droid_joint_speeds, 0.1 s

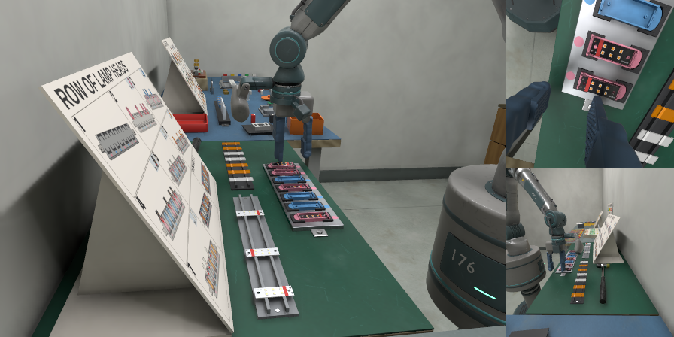R joints 44 28 112 -13 37 71, 374 -380 31, -6 -13 -99, 96 -27 -2, 49. Torso joints 76. Base. Camera 783 357 310, -39 -85 -35, -91 40 2

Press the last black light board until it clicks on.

[-0.01, 0.02, -0.01, 0.00, 0.00, 0.01, 0.46, 0.000, 0.000, 0.000, 0.00]
